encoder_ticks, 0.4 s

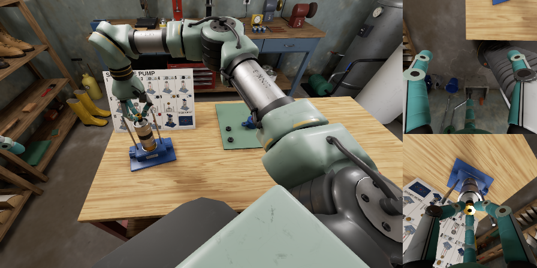R joints 102 20 -102 73 -110 104 129, 588 -111 247, 0 0 -100, 34 94 0, 19, tips 0 -18 146, 15 9 146, -16 9 146. L joints 120 44 -93 106 -109 125 -70, 438 216 395, 0 0 -100, 0 -100 0, 142, tips 0 82 147, 71 -41 147, -71 -41 147. Torso joints 426. Base. Head -35 48. Camera 92 -44 639, 55 -38 -74, -57 -82 0
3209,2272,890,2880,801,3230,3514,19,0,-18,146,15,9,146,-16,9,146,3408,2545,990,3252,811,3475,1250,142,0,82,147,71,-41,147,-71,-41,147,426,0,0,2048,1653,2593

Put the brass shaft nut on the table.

3234,2268,841,2881,859,3183,2785,4,0,-4,139,-3,-2,135,3,-1,135,3408,2545,990,3252,810,3475,1250,142,0,82,147,71,-41,147,-71,-41,147,426,0,0,2048,1653,2593
